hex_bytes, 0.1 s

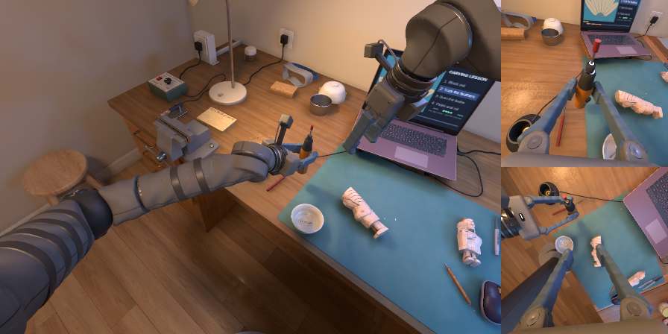R 242 382 401, -8 98 19, 86 -3 51, 49. L 158 523 495, 64 50 58, 67 0 -74, 31. Camera 663, 0 76 65, 100 0 0

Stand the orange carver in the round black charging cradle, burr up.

77C7E77C17E68618709AC7E071577C81E8017EEFF0
